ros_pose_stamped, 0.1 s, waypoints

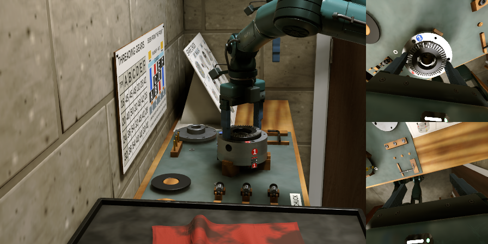R 378 -341 244, -1 0 -100, -1 -100 0, 110. L 462 1 115, 0 0 -100, -70 -72 0, 94. Base. Camera 406 1196 505, 16 -94 -30, -99 -16 -3
right_pose: {position: {x: 0.3783, y: -0.3410, z: 0.2443}, orientation: {x: -1.000, y: 0.004, z: 0.003, w: 0.002}}
right_gripper: {position: 0.1100}
left_pose: {position: {x: 0.4619, y: 0.0008, z: 0.1147}, orientation: {x: -0.926, y: 0.377, z: 0.000, w: 0.002}}
left_gripper: {position: 0.0936}
base: {forward: 0.0000, left: 0.0000, turn_left: 0.000}

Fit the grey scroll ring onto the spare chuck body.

right_pose: {position: {x: 0.3777, y: -0.3405, z: 0.2448}, orientation: {x: -1.000, y: 0.000, z: 0.000, w: 0.000}}
left_pose: {position: {x: 0.4618, y: -0.0001, z: 0.1129}, orientation: {x: -0.926, y: 0.377, z: 0.000, w: 0.001}}
left_gripper: {position: 0.0836}
base: {forward: 0.0000, left: -0.0002, turn_left: 0.000}
